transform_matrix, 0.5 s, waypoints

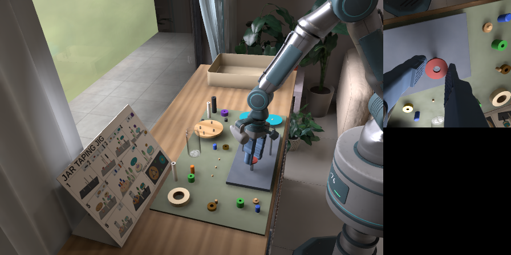R 489 -38 84, 15 13 -98, 76 62 20, 38. Base. Camera 677 841 856, 1 -82 -57, -100 4 -8
matrix: -0.637 0.756 0.151 0.489 0.771 0.624 0.126 -0.038 0.001 0.197 -0.980 0.084; gripper: 0.038
base: 0.000 0.000 0.000

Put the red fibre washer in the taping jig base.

matrix: -0.636 0.759 0.137 0.489 0.772 0.625 0.116 -0.037 0.002 0.180 -0.984 0.078; gripper: 0.031
base: 0.000 0.000 0.001
